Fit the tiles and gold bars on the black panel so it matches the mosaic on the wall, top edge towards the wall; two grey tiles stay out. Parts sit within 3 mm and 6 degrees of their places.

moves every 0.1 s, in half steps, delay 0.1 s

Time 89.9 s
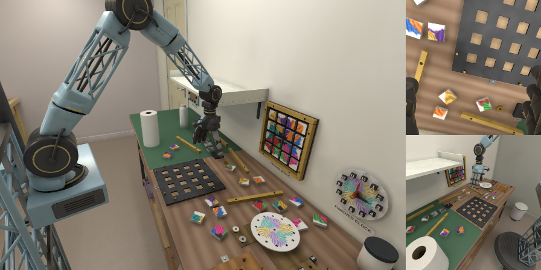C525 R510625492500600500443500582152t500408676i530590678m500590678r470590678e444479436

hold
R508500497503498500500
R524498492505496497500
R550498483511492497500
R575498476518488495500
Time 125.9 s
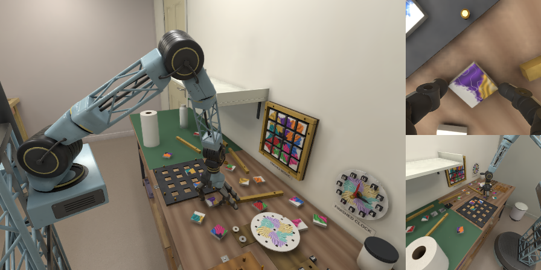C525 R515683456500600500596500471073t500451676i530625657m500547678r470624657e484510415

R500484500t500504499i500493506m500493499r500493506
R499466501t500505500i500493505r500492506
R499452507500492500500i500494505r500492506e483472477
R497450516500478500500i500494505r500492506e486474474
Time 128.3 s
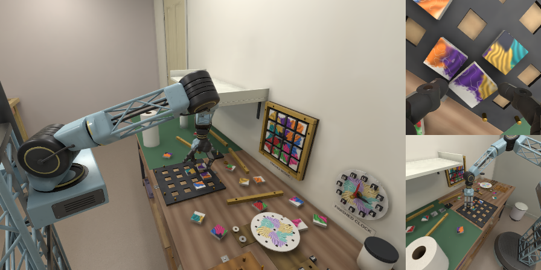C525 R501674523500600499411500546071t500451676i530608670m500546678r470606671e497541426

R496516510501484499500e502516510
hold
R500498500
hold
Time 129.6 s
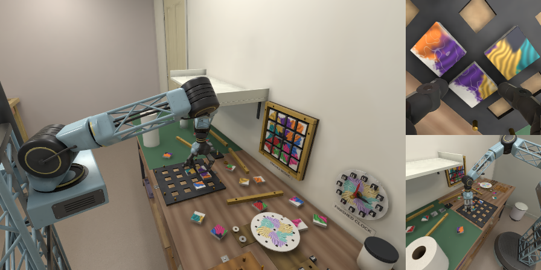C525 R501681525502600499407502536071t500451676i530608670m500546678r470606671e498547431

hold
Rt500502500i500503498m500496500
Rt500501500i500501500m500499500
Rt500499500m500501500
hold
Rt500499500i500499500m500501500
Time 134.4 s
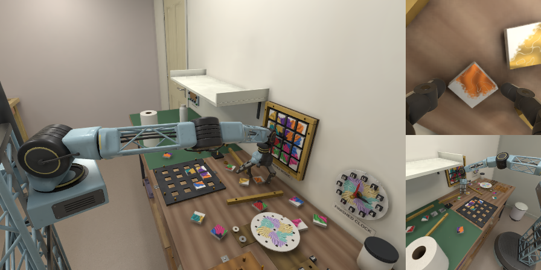C525 R586683503500600500414500550078t500448676i530624657m500549678r470625657e504580428

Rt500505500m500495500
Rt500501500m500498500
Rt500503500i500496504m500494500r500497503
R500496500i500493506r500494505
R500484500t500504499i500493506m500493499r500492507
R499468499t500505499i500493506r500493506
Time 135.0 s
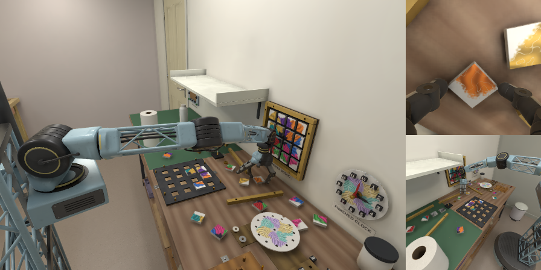C525 R586683503500600500414500550072t500451676i530621660m500546678r470622659e504580428

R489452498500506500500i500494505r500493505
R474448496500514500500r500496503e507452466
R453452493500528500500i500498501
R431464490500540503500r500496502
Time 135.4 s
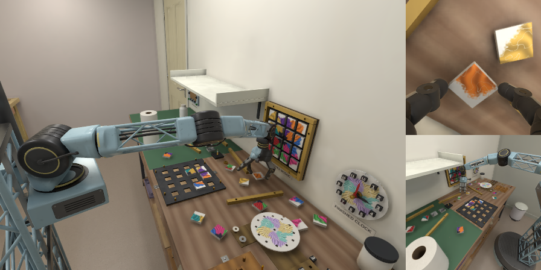C525 R583675503501600500416501554072t500451676i530614666m500546678r470613666e504572424

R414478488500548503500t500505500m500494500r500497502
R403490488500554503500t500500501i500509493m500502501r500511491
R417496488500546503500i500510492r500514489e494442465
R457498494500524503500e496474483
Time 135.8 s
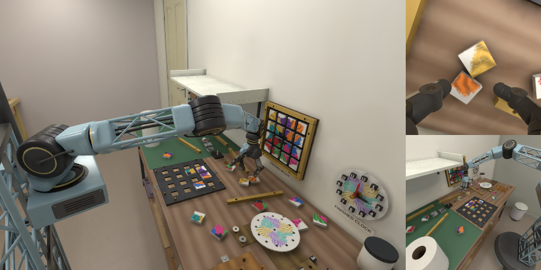C525 R566670501501600500439501579060t500456675i530610669m500540677r470613666e504556414

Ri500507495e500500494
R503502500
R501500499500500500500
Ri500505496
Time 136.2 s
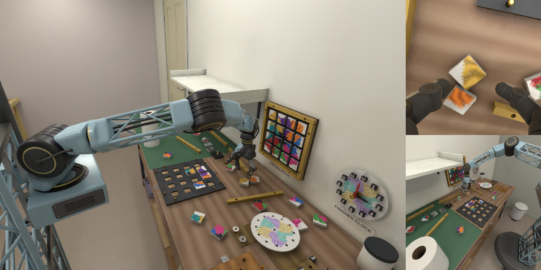C525 R561670500500600500448500585065t500455676i530616665m500543678r470624657e503552411

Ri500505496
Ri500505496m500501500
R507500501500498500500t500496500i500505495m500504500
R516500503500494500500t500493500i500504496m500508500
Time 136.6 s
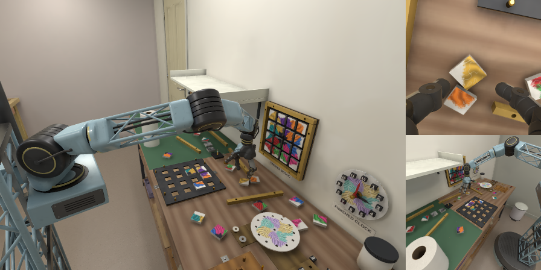C525 R561670500501600500448500585065t500454676i530621661m500543678r470624657e503552411

R533502508500488500500t500491500i500504496m500510500
R550502510500484500500m500507500
R560508511500480500500
R563518513500478500500
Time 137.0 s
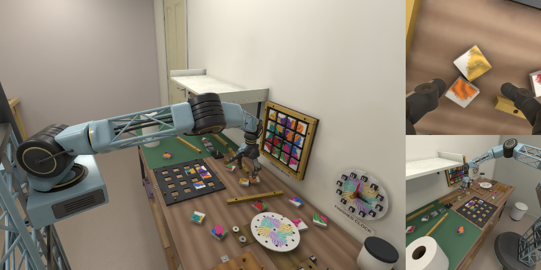C525 R568670501500600500442500581081t500447676i530621661m500552678r470624657e504557414

R552526511500482500500
R535526509499488499500
R517518505500494497500
hold
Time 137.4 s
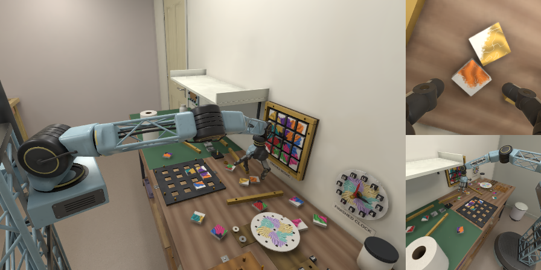C525 R578674503499600500431500573084t500446676i530621660m500552678r470624657e504568423

R501500499
hold
hold
R500508500
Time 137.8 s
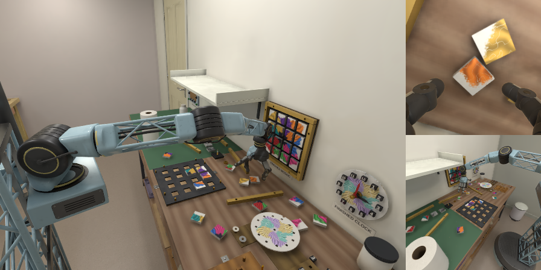C525 R579675503500600500431500572084t500446676i530621660m500553678r470624657e504569423

R500520500e503520500
R499530501
R500534500
R500528500
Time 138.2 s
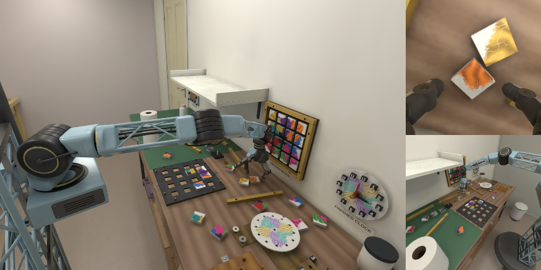C525 R579679503500600500431500572084t500446676i530621660m500553678r470624657e505572423

R499522499
R500512500
hold
hold
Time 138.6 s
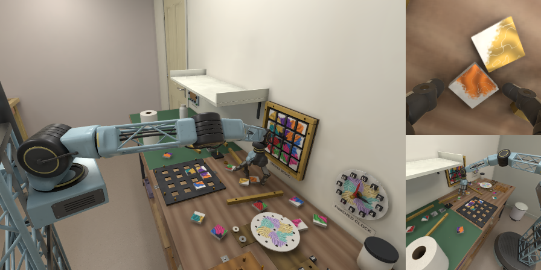C525 R579684503500600500431500572084t500446676i530621660m500553678r470624657e505575424

hold
hold
Rt500502500i500504497m500498500
Rt500504500m500495500
hold
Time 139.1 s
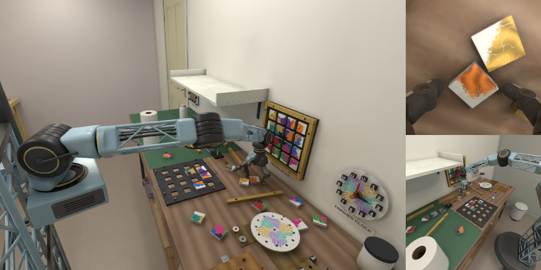C525 R579684503500600500431500572083t500446676i530623659m500552678r470624657e505575424

Rt500505500m500495500
Rt500505500m500495500
Rt500505500m500495500
Rt500501500m500499500
Rt500503499i500497503m500494499r500497503
R500496500i500493506r500493506
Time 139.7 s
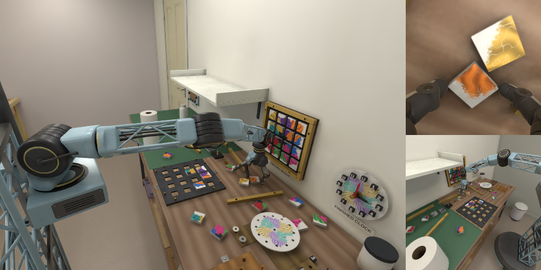C525 R579683503500600500431500572073t500451676i530624657m500547678r470624657e505575424

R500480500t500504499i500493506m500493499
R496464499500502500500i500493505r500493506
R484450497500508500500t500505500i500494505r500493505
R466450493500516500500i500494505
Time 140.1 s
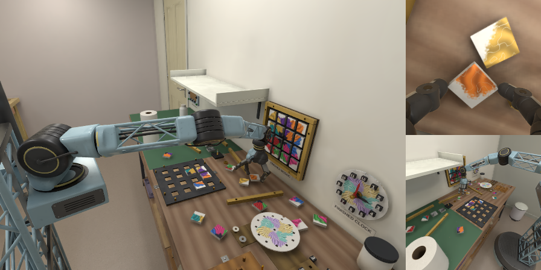C525 R579679503500600500432500573072t500451676i530616664m500546678r470617663e505572423

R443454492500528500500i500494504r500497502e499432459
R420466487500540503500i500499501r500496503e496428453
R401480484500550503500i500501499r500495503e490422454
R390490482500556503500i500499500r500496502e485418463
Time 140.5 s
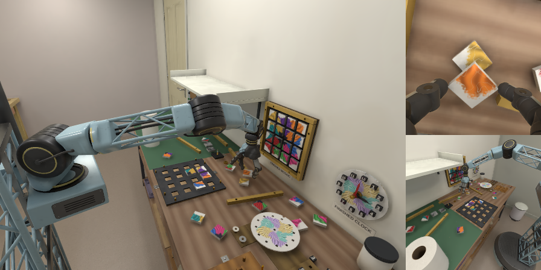C525 R565670501501600500451500587069t500452676i530612667m500545678r470611668e504557415

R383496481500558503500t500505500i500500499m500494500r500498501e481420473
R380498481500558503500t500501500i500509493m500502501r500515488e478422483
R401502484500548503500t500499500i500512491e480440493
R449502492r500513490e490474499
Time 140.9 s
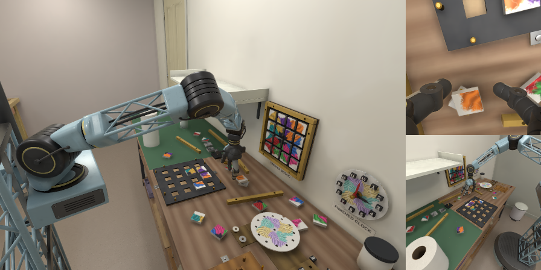C525 R541670497501600500490500600061t500456676i530611668m500540678r470614665e500539409

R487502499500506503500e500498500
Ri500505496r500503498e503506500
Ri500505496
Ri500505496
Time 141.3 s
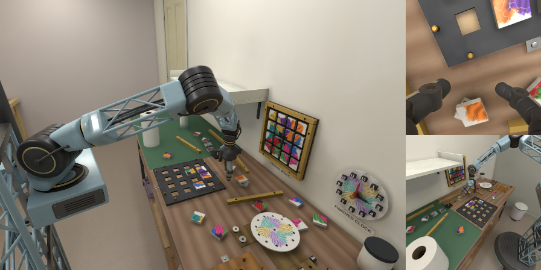C525 R538670497500600501497500600064t500455676i530617664m500542678r470624657e498535409

R503498500500502500500t500498500i500505496m500503500
R513498501500508500500t500494500i500505495m500506500
R528496501500514500500t500491500i500504496m500509500
R550498504500526500500t500491500i500504496m500508500
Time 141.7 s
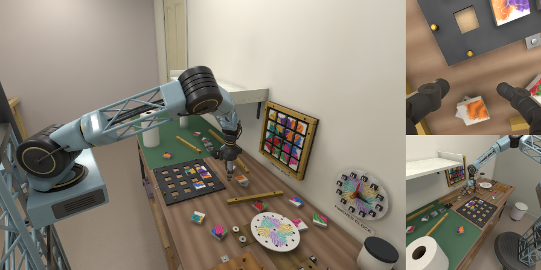C525 R540669497500600500502500600073t500451676i530621660m500547678r470624657e499536410

R567500506500534500500t500494500
R574502504499538501500m500503500
R568500505499536501500e510536519
R550504504500526500500
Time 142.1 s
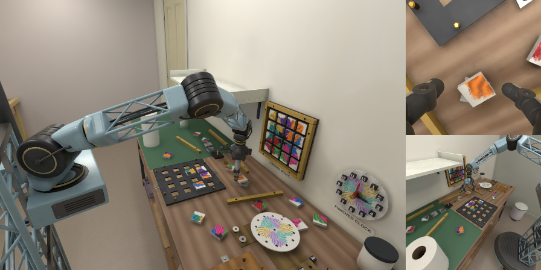C525 R553669498499600500525500597084t500445676i530621660m500552678r470624657e500540413

R531506501500516497500
R513504498
R503500500
hold
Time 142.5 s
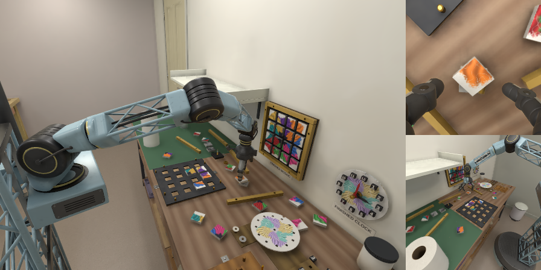C525 R559670498500600500535500594084t500445676i530621660m500553678r470624657e501545415

hold
R500512500
R500524500
R500534500i500505496
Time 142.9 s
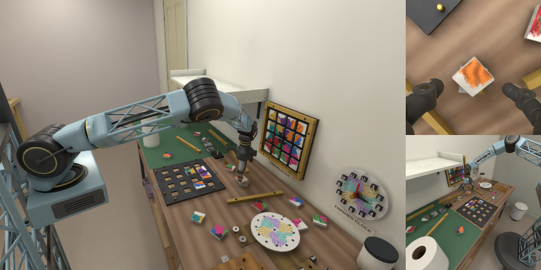C525 R559672498500600500535500594084t500445676i530621660m500553678r470624657e501545416

R500532503
R499528501i500503497
R499520499
R500510497
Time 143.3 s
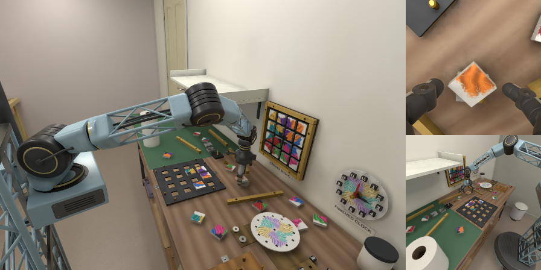C525 R559678498500600500535500594084t500445676i530625657m500553678r470624657e502549417

hold
hold
Rt500502500m500498500
Rt500505500m500495500
hold
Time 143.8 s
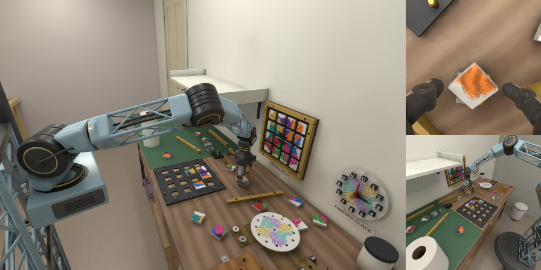C525 R559679498500600500535500594082t500446676i530625657m500551678r470624657e502550417

Rt500505500m500495500
Rt500505500m500495500
Rt500505500m500495500
Rt500501500m500498500
Rt500503499i500496503m500494499r500497503
R500496500t500505500i500493506m500491499r500493506
R500484500i500493506r500493506
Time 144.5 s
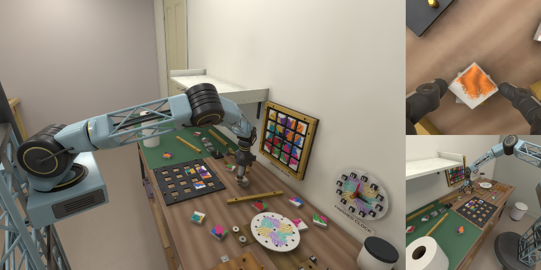C525 R559679498500600500535500594073t500451676i530624657m500547678r470624657e502550417

R497468500t500506500i500492506m500491499r500492506
R489458498i500492506r500492506e495474485
R476460497i500492506r500492506e493468483
R456472495t500506499i500492505r500492505
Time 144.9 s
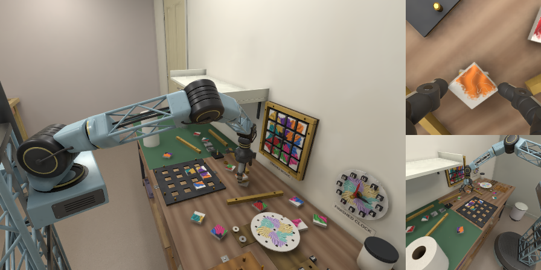C525 R558674498500600500535500594071t500451676i530615665m500546678r470615665e501546416

R433484494i500492505r500492505
R412494491i500492505r500494504
R399498487500502503500i500492505r500493504e481448485
R393504488e481452488
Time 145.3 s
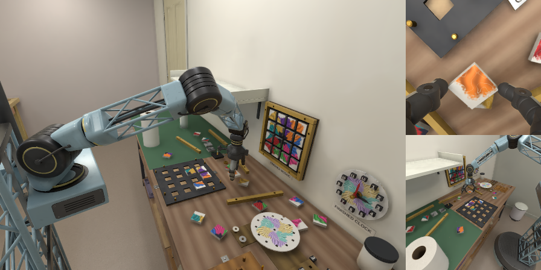C525 R545670497501600500535500594071t500451676i530605671m500546678r470606671e498535413

R393510488r500497501e481458497
R406522491r500498501e486470506
R422532492r500497501e492486512
R446532495e498498511
